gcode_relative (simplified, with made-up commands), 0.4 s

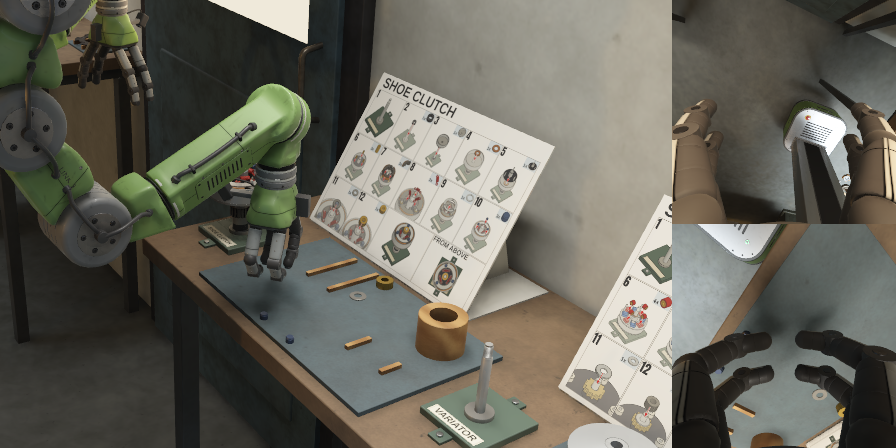R 421 -189 61, 0 1 -100, 76 65 1, 20, tips 18 -18 131, 18 18 131, -18 18 131, -18 -18 130. L 441 438 168, 0 0 -100, 34 -94 0, 126, tips 18 74 147, 18 -74 147, -18 -74 147, -18 74 147. Base. Camera -272 -1279 762, 54 73 -43, 82 -57 5

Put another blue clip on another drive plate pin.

T1 G91 G1 X-23.2 Y-44.5 Z-28.3 A-0.2 B0.1 C-9.2 S19.8
T2 G91 G1 X0.0 Y-0.3 Z0.1
